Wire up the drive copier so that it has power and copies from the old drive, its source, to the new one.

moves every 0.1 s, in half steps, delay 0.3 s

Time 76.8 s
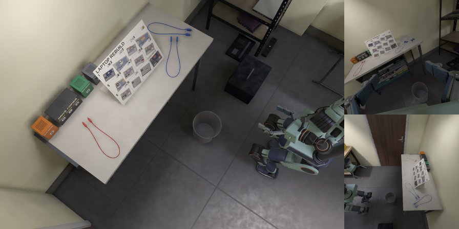C570 R617808361435541564574513566138e718745375

hold
B500501500
B501503500
B502506500
B503509500
B504512500
B505515500
B506517500
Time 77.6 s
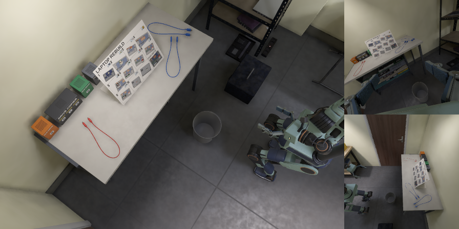C570 R616808360435541564574513566138e717745375

B507520500
B508523500
B508525500
B509527500
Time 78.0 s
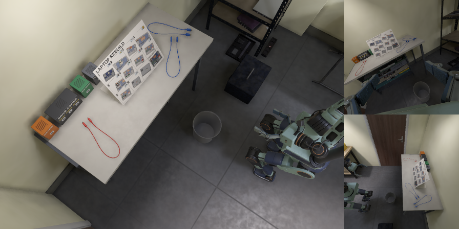C570 R611808356435541564574513566138e712745370

B510529500
B511531500
B511533500
B511534500
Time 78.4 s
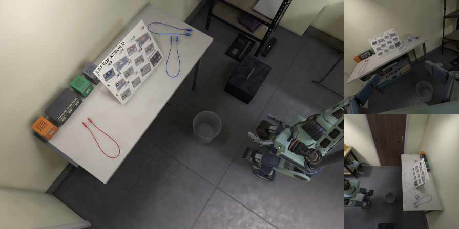C570 R603807349435541564574513566138e703745363

B512536500
B512537500
B513538500
B513538501
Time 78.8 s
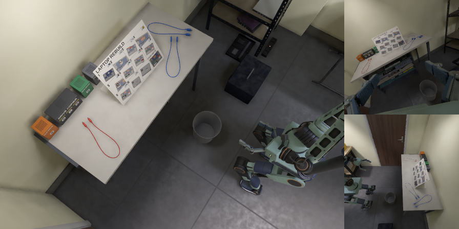C570 R591808339435541564574513566138e691745354

B513539501
B513540500
B513540500
B513539500
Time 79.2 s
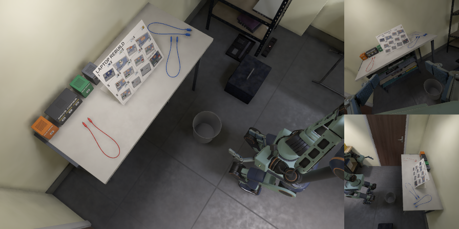C570 R577808328435541564574513566138e678745342

B513539500
B513537500
B513537500
B512536500
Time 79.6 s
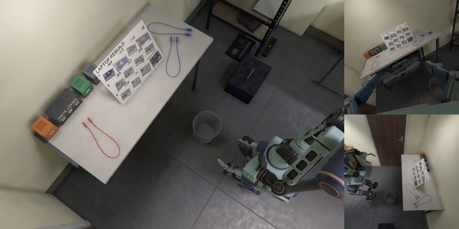C570 R563808316435541564574513566138e664745331

B512535500
B511533500
B510531500
B510529500
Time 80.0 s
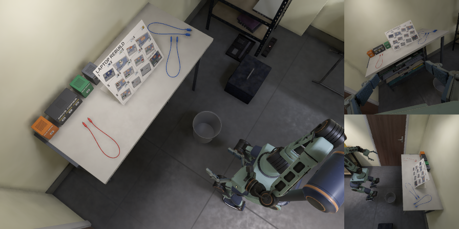C570 R550808305435541564574513566138e650745320

B510528500
B509526500
B507523500
B506520500
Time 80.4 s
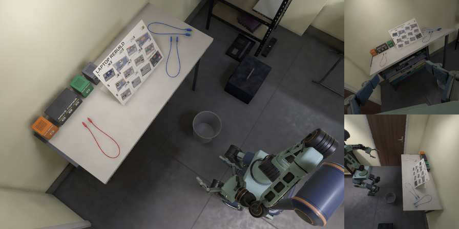C570 R539808296435541564574513566138e639745310

B506518500
B505515500
B504512500
B503509500
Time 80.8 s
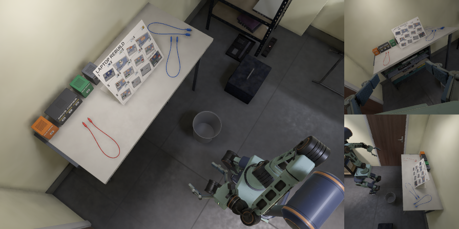C570 R530808289435541564574513566138e631745303

B502506500
B501503500
B503502500
B509502500
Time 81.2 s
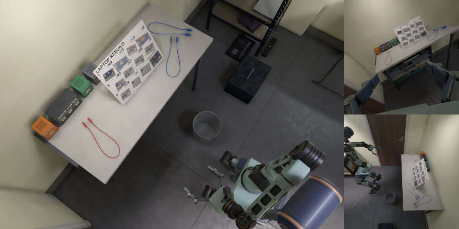C570 R526808285435541564574513566138e626745299

B518504500
B527506500
B537508500
B545509500
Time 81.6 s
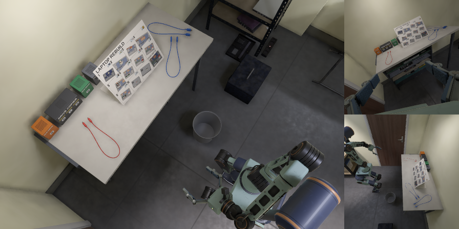C570 R524807285435541564574513566138e624745299

B553511500
B558512500
B561512500
B564513500
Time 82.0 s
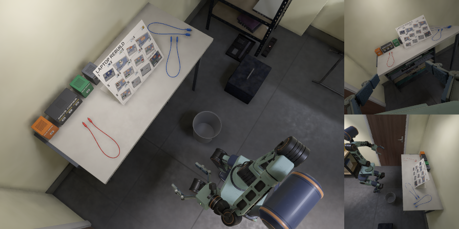C570 R509807290435541564574513566138e609745305

B565514500
B564514500
B563513500
B560512500
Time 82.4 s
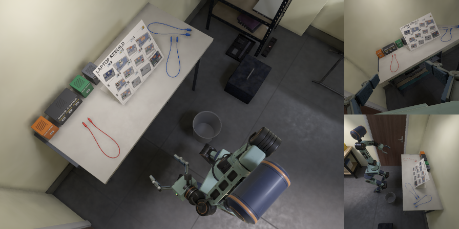C570 R483807300435541564574513566138e583745314

B556511500
B549510500
B542509500
B534507500
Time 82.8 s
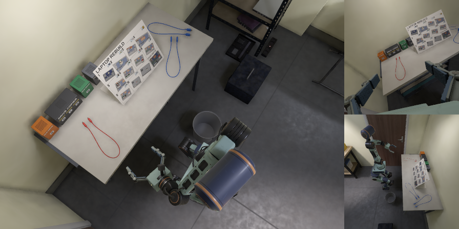C570 R456808310435541564574513566138e557745324

B524505500
B515503500
hold
hold
